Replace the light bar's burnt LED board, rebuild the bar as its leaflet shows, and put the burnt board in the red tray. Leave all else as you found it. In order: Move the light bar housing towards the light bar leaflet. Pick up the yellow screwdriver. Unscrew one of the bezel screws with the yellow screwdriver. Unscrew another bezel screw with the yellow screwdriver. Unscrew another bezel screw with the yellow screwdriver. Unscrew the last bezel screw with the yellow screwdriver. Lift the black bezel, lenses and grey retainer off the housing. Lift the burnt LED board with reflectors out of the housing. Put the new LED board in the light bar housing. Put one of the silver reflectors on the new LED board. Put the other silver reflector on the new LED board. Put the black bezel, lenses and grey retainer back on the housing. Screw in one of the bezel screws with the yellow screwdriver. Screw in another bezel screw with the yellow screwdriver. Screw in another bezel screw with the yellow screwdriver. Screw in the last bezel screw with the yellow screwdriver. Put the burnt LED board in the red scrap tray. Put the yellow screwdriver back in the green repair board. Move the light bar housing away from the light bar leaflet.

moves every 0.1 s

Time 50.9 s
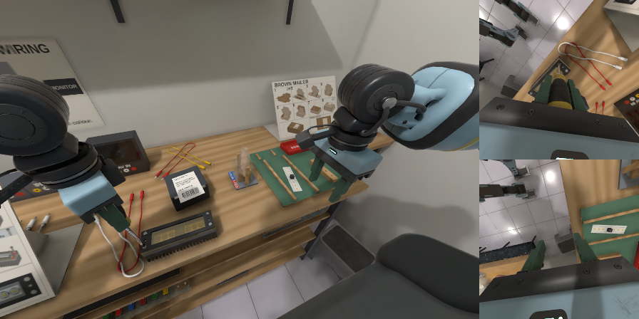C539 R552573313500600500464500593055e626535298 L446572292500600500423500564029e388509241 E479539

L500504500499476500500
L501504500499451500500e505489498
L501503500499441500500e507486497
L501503500500440500500
L501503501500441500500e508486497
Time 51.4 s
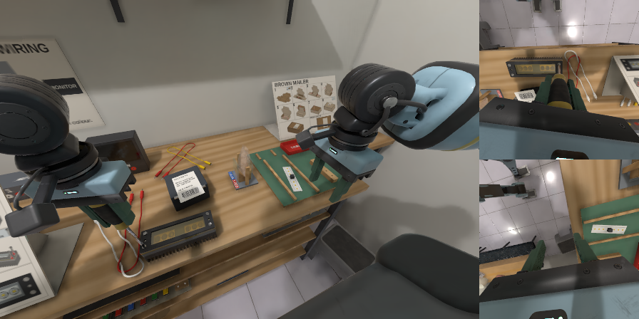C539 R552572313500600500464500593055e626535298 L446572292500600500402500479029e391504239 E479539

L501503501500441499500
L501502501500441499500e510484496
L501502501500441500500
L501502502500441500500e513483497
L500502502500444499500
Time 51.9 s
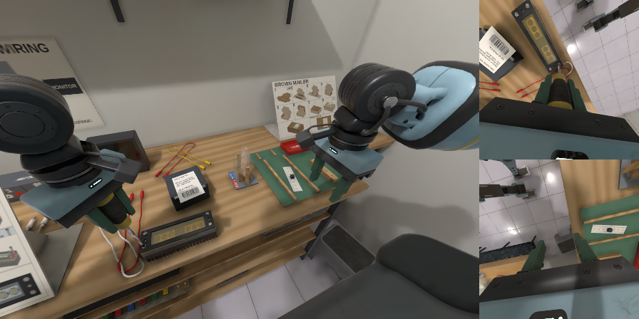C539 R552572313500600500464500593055e626535298 L447572292500600500475500403029e397495237 E479539

L500502501500465499500e508489497
hold
hold
L501502501500500500500
hold
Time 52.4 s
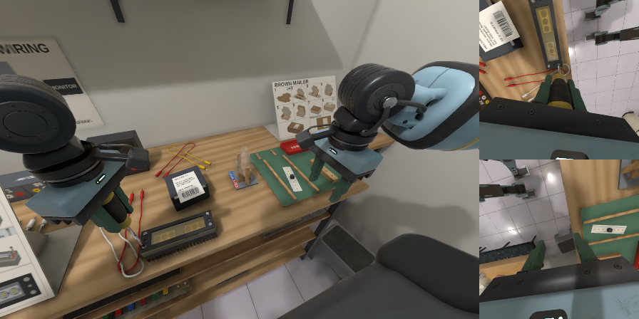C539 R552572313500600500464500593055e626535298 L447572293500600500495500400029e399492237 E479539

L500501500501503500500
L500497499501516499500e486515501
L500493499500531499500e476531506
L499494499500545500500e476536508
L498498499500554500500
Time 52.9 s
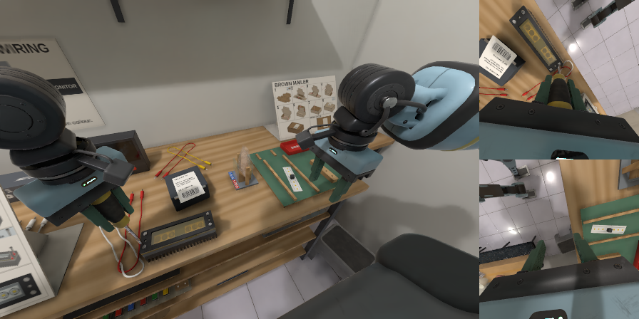C539 R552572313500600500464500593055e627535298 L447570292500600500445501416029e392502239 E479539

L499500499500558500500
L500500500500559500500
L500500500501559500500e496512504
L500500499501560500500
L499500499500559501500e496511503
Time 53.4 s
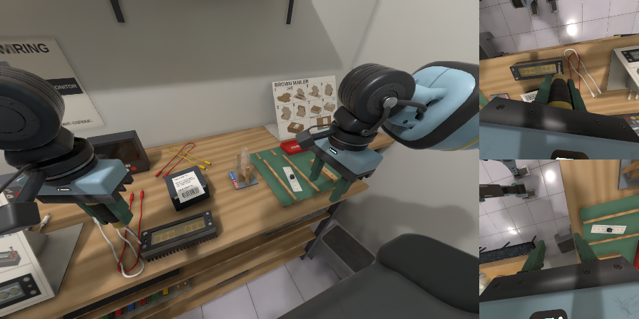C539 R552572313500600500464500593055e627535298 L446570292501600500401501512029e387512241 E479539

L499501500500559501500
L499500500500559500500e498511504
L499500500500559500500
L499500500500559500500e498509503
L499500500500559500500
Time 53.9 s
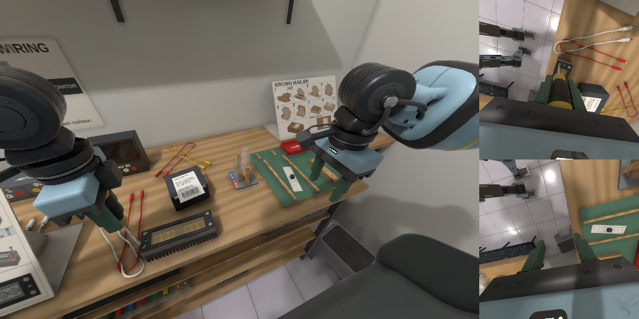C539 R552572313500600500464500593055e627535298 L446570292500600499467501594029e386518243 E479539

L500500501501556500500e499506502
L500501501501553500500e500502501
L500500501501554500500
L500500501500557500500
L500501501500558500500e499509503
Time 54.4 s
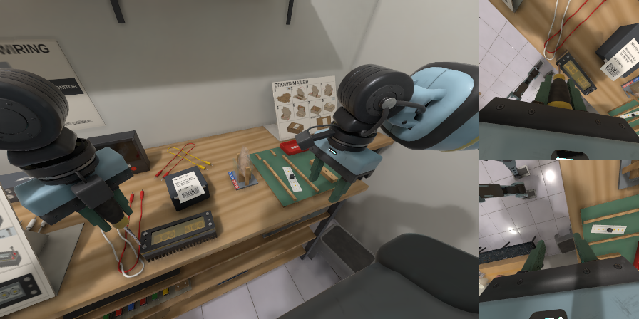C539 R552573313500600500464500593055e627535298 L446570293500600500565500576029e385522244 E479539

L500500501501559500500
L501499500501559500500
L501500500500559500500e500508503
L501501500500549500500
L500502500500534500500
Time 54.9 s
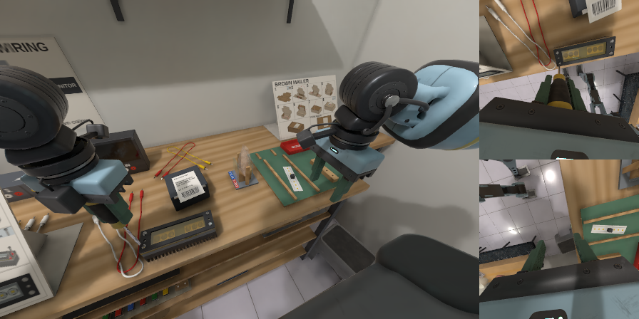C539 R552572313500600500464500593055e627534298 L446570292500600500599500486029e385526246 E479539

L500503500500519500500
L500506500
L500505500
L500505500500500500500
hold
hold
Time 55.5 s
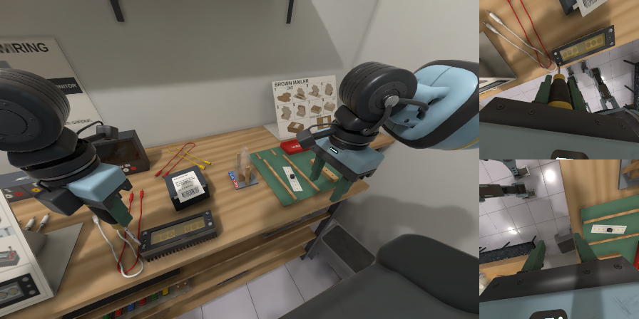C539 R552572313500600500464500593055e626534298 L446570292500600500597500475029e385527246 E479539

L500501500
L500498500
L500497501
L501498502
L501500501
L500502501
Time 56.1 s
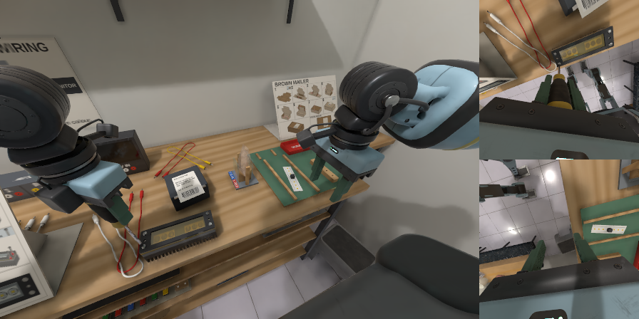C539 R552572313500600500464500593055e626534298 L446570293500600500597500475029e385527246 E479539

L500504500
L500506500
hold
hold
hold
